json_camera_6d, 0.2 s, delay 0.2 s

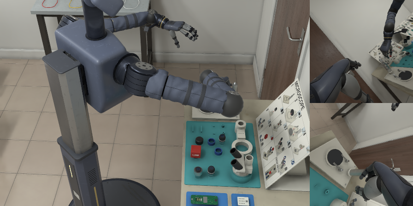R 324 -28 2020, 51 71 49, 13 -63 77, 11, tips 15 29 124, 15 66 126, 6 44 74, -10 40 66, -21 39 59. L 155 -306 2182, 59 76 26, -62 21 76, 96, tips 15 12 123, 21 -106 124, 4 -106 125, -13 -107 122, -28 -104 102. Base. Camera 2255, -3 -75 -66
{"right": {"position": [0.324, -0.028, 2.020], "rotation": [-0.853, 0.326, 0.408, 0.128, -0.627, 0.769], "gripper": 0.011, "thumb": [0.015, 0.029, 0.124], "index": [0.015, 0.066, 0.126], "middle": [0.006, 0.044, 0.074], "ring": [-0.010, 0.040, 0.066], "little": [-0.021, 0.039, 0.059]}, "left": {"position": [0.155, -0.306, 2.182], "rotation": [-0.522, 0.608, -0.598, -0.617, 0.214, 0.757], "gripper": 0.096, "thumb": [0.015, 0.012, 0.123], "index": [0.021, -0.106, 0.124], "middle": [0.004, -0.106, 0.125], "ring": [-0.013, -0.107, 0.122], "little": [-0.028, -0.104, 0.102]}, "base": [0.000, 0.000, 0.000]}

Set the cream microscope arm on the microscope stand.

{"right": {"position": [0.337, -0.021, 1.978], "rotation": [-0.865, 0.435, 0.251, -0.066, -0.593, 0.802], "gripper": 0.011, "thumb": [0.015, 0.029, 0.124], "index": [0.015, 0.066, 0.126], "middle": [0.006, 0.044, 0.074], "ring": [-0.010, 0.040, 0.065], "little": [-0.021, 0.039, 0.059]}, "left": {"position": [0.155, -0.306, 2.182], "rotation": [-0.522, 0.609, -0.597, -0.618, 0.213, 0.757], "gripper": 0.096, "thumb": [0.015, 0.012, 0.123], "index": [0.021, -0.106, 0.124], "middle": [0.004, -0.106, 0.125], "ring": [-0.013, -0.107, 0.122], "little": [-0.028, -0.104, 0.102]}, "base": [0.000, 0.000, 0.000]}
